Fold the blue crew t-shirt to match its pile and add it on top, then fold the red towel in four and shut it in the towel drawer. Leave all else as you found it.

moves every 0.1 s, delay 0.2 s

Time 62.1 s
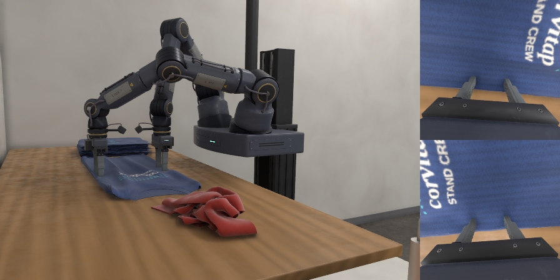C506 R452566587500600500456500590063e463433610 L400566562500600500545500411064e467471543

R500502501500500500490 L501503500499500500490
R500502501500500500490 L501503500499500500490
R501502501500500500490 L501503500500500500490
hold
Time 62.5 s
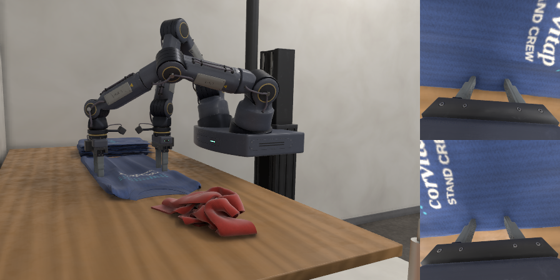C506 R452566588500600500456500590063e463433610 L400566562500600500545500411064e466471544

R501502501
R501502501500500500503 L501502501
R501502501500500500493 L501502501500500500492
hold
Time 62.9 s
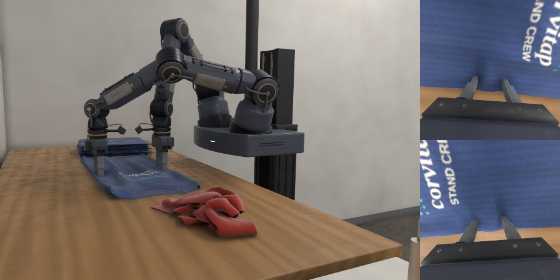C506 R452566587500600499456500590054e463433610 L400566562500600500545500411054e466471543

R501502501501500500490 L501503500500500500503
hold
R501502501500500500503
hold
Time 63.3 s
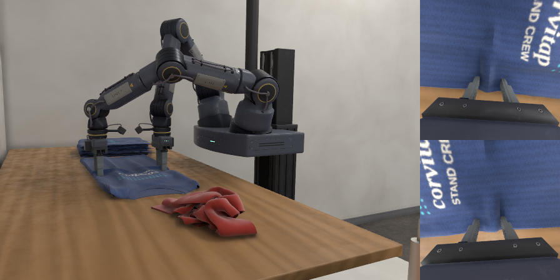C506 R452566587500600500456500590047e463433609 L399566562500600500545500411047e466471544

R501502501500500500493 L502502501500500500490
L502503500500500500490
R501502502500500500490 L502503500500500500490
hold
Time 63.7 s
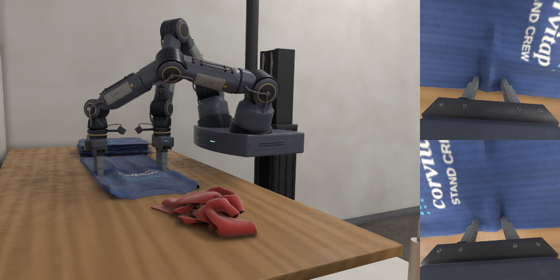C506 R452566587500600500456500590045e463433610 L399566562500600500545500411049e466471543

L501503501500501500503
R501502501501500500503
R501502501501500500493 L501502501500500500490
L502503501500500500490
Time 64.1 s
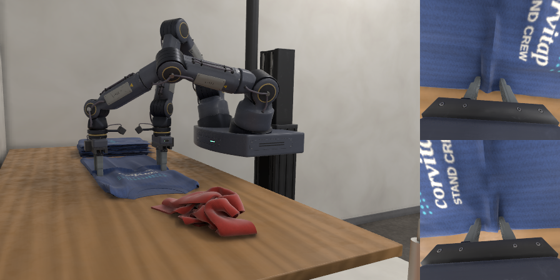C506 R452566587499600500456500590040e463433610 L399566562500600500545500410043e466471543

L502503501500500500490
R501503502500500500490
R501502502500500500490
R501502502
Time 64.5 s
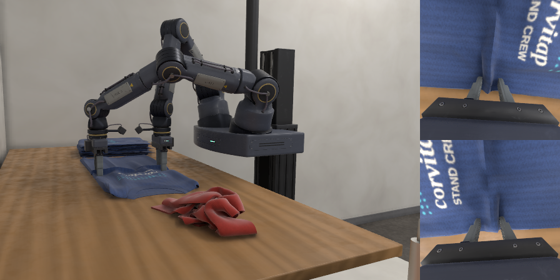C506 R452566587499600500456500590033e463433609 L400566562500600500545500411033e466471543

R501503501500500500494 L501502500500500500492
L501503500
R501502502
hold
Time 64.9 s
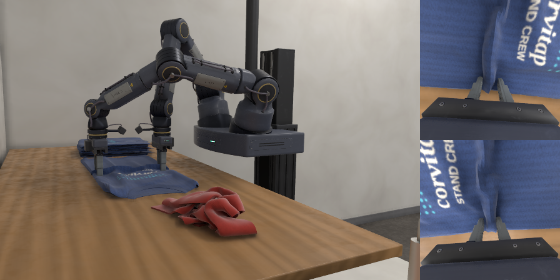C506 R452566587499600499456500590026e463433610 L400566562500600500545500411033e466471543

hold
L501502501
R501503501
hold
R501502502501500500490 L501503500500500500493
R501502502501500500490
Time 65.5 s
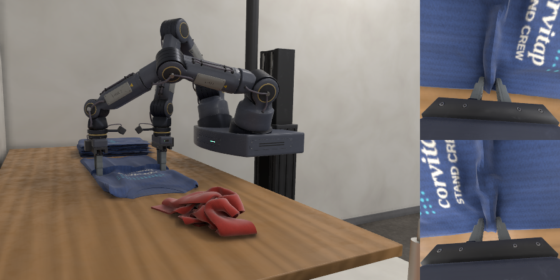C506 R452566587499600499456500590026e463433610 L399566562500600500545500411026e466471543

R501503501500500500490
L502503501
R501503502500500500503
hold
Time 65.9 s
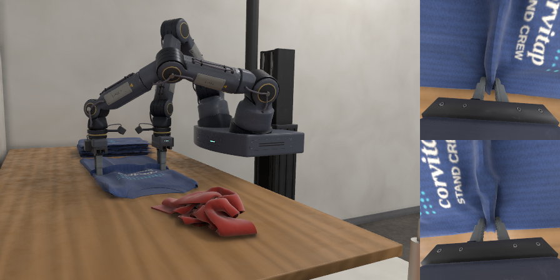C506 R452566587499600499456500590018e463433610 L399566562500600500545500411019e466471543

R501502502501500500494 L502503501500500500492
hold
R501503501500500500490
hold
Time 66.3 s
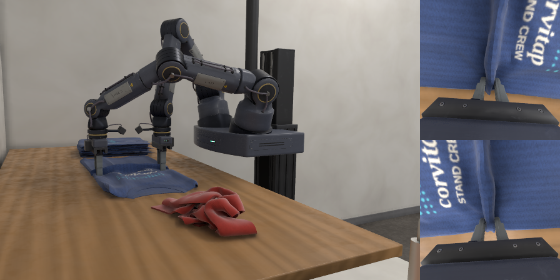C506 R452566587499600500456500590014e463433609 L399566562500600500545500411013e467471543

R501502502500500500495 L501503500500500500495
hold
hold
R501503501
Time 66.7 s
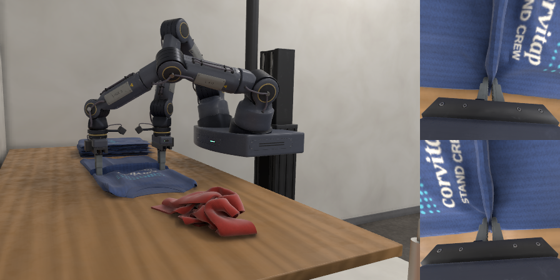C506 R452566587499600499456500590008e463433610 L399566562500600500545500411008e467471543

hold
hold
hold
R501502502
hold
hold
R501503501
hold
hold
hold
R501502502
hold
hold
R501503501
hold
hold
R501502502
hold
hold
R501503501
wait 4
R501502502
hold
hold
R501503501
hold
hold
hold
R501502502
hold
hold
R501503501
hold
hold
R501502502
hold
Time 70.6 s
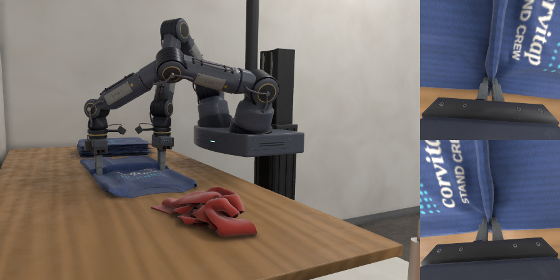C506 R452566587499600499456500590008e463433610 L399566562500600500545500411008e467471543

hold
R501503501
hold
hold
hold
R501502502
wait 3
R501503501
hold
hold
R501502502
hold
hold
R501499501 L501499500
R501495501501500499500 L501495500
R501489501 L501489500
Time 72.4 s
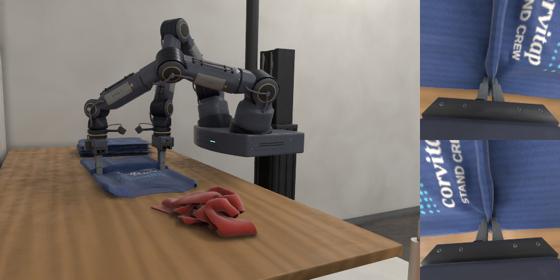C506 R452566587499600499456500590008e463433610 L400566562500600500545500411008e467471543

R501483501 L501483501
R501478502 L501477501499501500500
R501474501 L501473500
R501470501 L501469500
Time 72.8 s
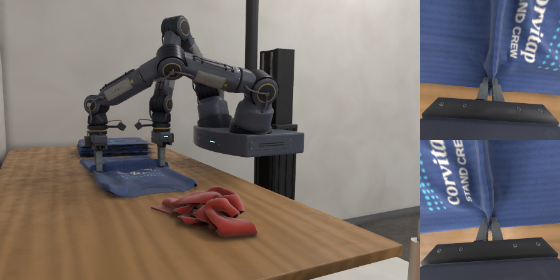C506 R452560588500600500456500590007e465428614 L400560561500600500545500411007e468467543

R502466501 L501465500
R502465501501500500500 L501464501
R501465501 L501465501
R501464500 L501464500
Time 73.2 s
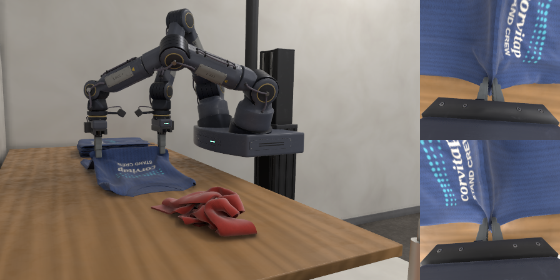C506 R452547588500600500456500590007e469420623 L400547561500600500544500410007e470459543

R502464501 L501463501
R503465501 L502464501
R502464501 L503464501
R503464502 L503464501
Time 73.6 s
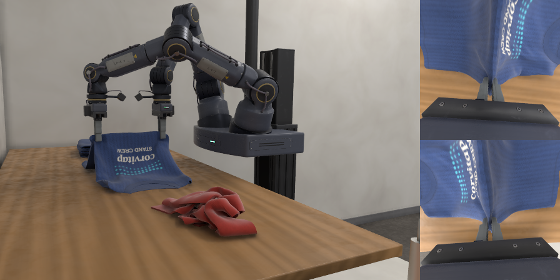C506 R453532588500600501456500590007e474413633 L400532562500600500544500410007e473452543

R503463502 L503463502
R504465502 L504465503
R504465502 L504464502
R504465502 L505464502
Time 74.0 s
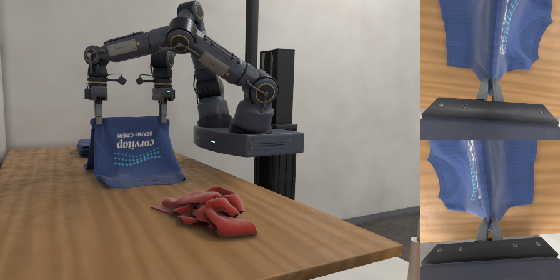C506 R454518589500600501456500590007e478408643 L401518562500600499544500410007e476446545

R504465502500499500500 L505464502
R505464502 L505463502500499500500
R505464503500498500500 L505464502500498499500
R505465504500497500500 L506465502500498499500
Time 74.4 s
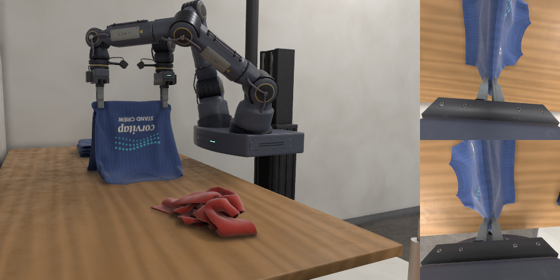C506 R455503589500600500455500589007e480406653 L402503563500600500545500411007e479440546

R506464505 L507465501500498500500
R507465506501497500500 L509465501500497500500
R507466507501497500500 L510465500500497500500
R505469508500495500500 L511468500500495500500
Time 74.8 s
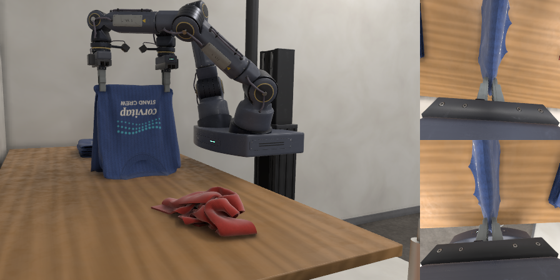C506 R457489591500600500452500588007e482404661 L405489563500600500548500412007e482436549

R504472510500493500500 L512471499500492500500
R503477512500490500500 L514477498500490500500
R502480513500487500500 L515481496500488500500
R500483515500486500500 L517484494500487500500
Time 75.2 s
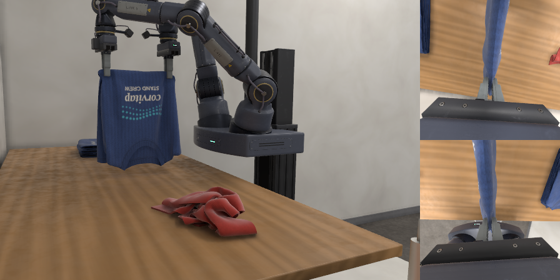C506 R458477595500600500444500583007e483404668 L409477563500600500556500417007e486431549

R499486517501487500500 L517485493500487500500
R497487518501487500500 L518486493500487500500
R496488517500487500500 L518488494500487499500
R495490516500487500500 L517490496500487499500
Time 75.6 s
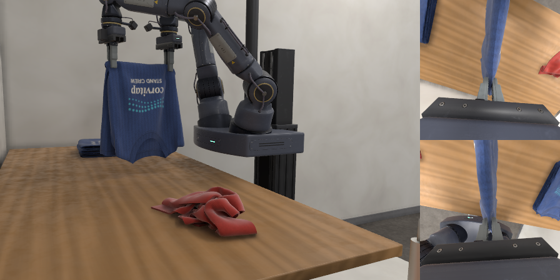C506 R458471601500600501429499570007e483405675 L416471560500600500571500429007e492426547

R495491514500487500500 L517491497500487500500
R495492513500487500500 L518491497500486500500
R495493513500487500500 L518492498500487500500e515492494
R495493513501487500500 L518493499500487500500e514493494
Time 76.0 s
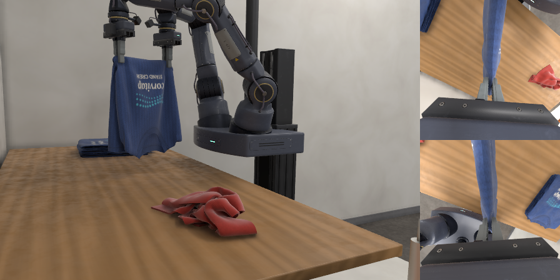C506 R455467607500600500417500556007e483406680 L423468558500600500583500444007e499422546

R494494512501487501500 L518494500500487500500
R494494512500487501500 L519494501500487500500
R494494512500487500500 L519494501500487500500
R494495512500487500500 L518494501500487500500
